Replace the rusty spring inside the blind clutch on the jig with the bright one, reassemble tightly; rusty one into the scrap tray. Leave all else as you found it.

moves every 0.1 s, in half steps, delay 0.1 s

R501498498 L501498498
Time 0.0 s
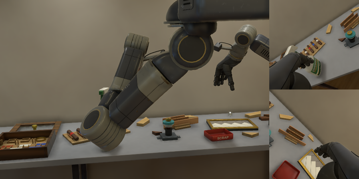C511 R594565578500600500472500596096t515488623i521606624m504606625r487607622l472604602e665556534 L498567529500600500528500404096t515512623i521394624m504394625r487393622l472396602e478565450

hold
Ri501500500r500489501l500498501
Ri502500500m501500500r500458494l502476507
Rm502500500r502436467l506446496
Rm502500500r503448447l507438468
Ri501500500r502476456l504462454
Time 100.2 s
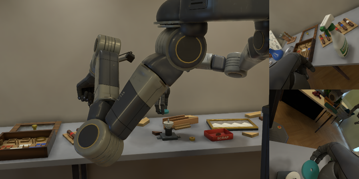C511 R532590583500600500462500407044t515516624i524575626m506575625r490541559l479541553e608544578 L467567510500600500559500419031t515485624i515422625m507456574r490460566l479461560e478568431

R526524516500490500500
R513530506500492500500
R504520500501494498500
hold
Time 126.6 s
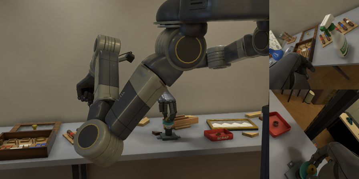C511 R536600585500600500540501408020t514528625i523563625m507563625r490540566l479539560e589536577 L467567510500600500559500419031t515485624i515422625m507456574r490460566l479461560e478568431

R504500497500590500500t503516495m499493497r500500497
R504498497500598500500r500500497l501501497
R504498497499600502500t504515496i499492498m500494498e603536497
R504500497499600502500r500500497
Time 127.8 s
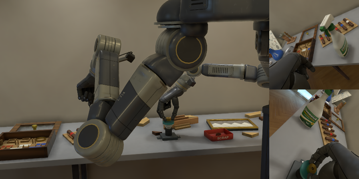C511 R536600586500600500402500518017t513531624i524563626m506562625r490542557l479541552e638557567 L467567510500600500559500419031t515485624i515422625m507456574r490460566l479461560e478568431

R499500497502594501500t505515495r500502499l500501499
R499500497502598501500
R499498497500600500500e425542485
R499500497501600498500
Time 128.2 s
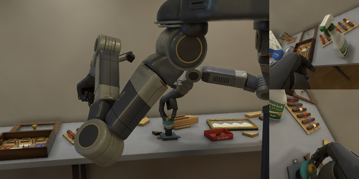C511 R536600585499600499438500578017t514531624i524563626m506562625r490543556l478542551e628568561 L467567510500600500559500419031t515485624i515422625m507456574r490460566l479461560e478568431

R498500499501600498500e403516499
R498498499503600499500
R500500500503600499500
R501500498501578498500e421494499
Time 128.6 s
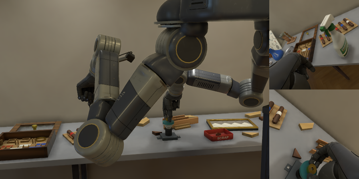C511 R536600585499600500508500600017t514530624i524563625m506562625r490543556l478542551e607571559 L467567510500600500559500419031t515485624i515422625m507456574r490460566l479461560e478568431

R501498498501538498500
R500498500
hold
hold
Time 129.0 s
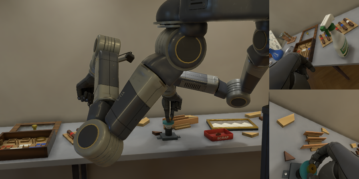C511 R536600585499600500534500594017t514530624i524563625m506562625r490543556l478542551e603570560 L467567510500600500559500419031t515485624i515422625m507456574r490460566l479461560e478568431

R500498500501498498500t502508498i499496499m500498499
R500498500500492500500t499500500i500499500m500499500
R500498500500476500500t500498500i500501500m500501500
R500500500500458500500t500498500i500503500m500503500
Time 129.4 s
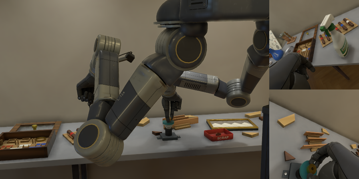C511 R536600585500600500530500596019t514529624i524563626m506562625r490543556l478542551e605570560 L467567510500600500559500419031t515485624i515422625m507456574r490460566l479461560e478568431

R501500498500432500500t501497500i500504500m500504500e565502504
R503500499500410500500t500498500
R503498499500402500500m500502500r500499502l500499501e596490503
R504498497500400500500t501500500m500501500r500498504l500499504
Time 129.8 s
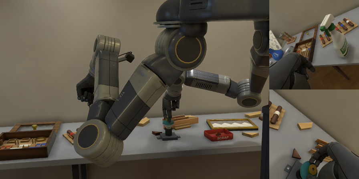C511 R536601585500600500475500597026t514526624i524567626m506566625r490543556l478542551e621570560 L467567510500600500559500419031t515485624i515422625m507456574r490460566l479461560e478568431

R503500499500398500500m500501500r500496505l501498506e583468512
R501500498500400500500m500501500r500498506l500500504
R503498499499404502500r500500504l500500502
R503498499499406502500r500501503l500500502
